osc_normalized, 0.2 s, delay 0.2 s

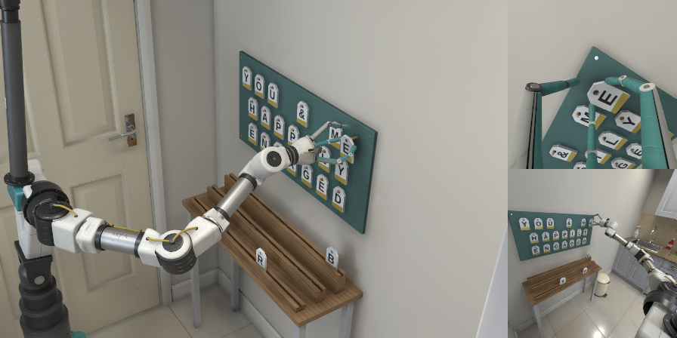R 923 -437 578, 100 4 -2, -2 0 -100, 59, tips 0 -35 200, 32 17 200, -32 18 200. Base. Camera -220 -1792 1536, 44 73 -52, 86 -51 1

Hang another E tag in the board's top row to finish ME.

[-0.003, 0.001, -0.002, 0.000, 0.000, 0.000, 0.49, 0.000, 0.000, 0.000, -0.007, -0.004, -0.006, 0.013, 0.001, 0.000, 0.000, 0.000, 0.000]
